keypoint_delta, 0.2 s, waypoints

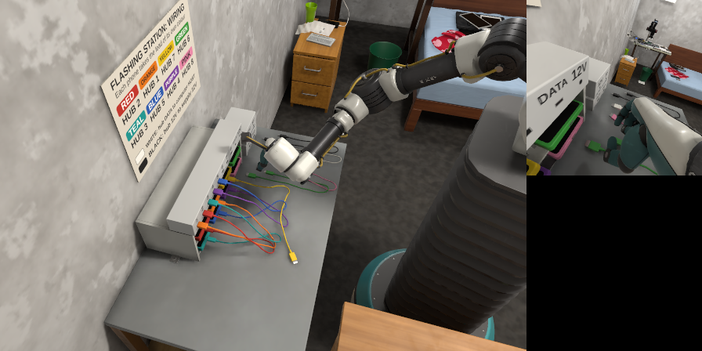R -7 907 831, -37 92 13, 30 -1 95, 11, tips 17 28 107, 17 65 108, 7 44 74, -10 40 66, -21 40 59. Base. Camera 1768, 0 76 65, 100 0 0

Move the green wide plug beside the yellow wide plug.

R509528487488496492489497501t500499500i500501500m500500500r500501499l500500499 B500500499
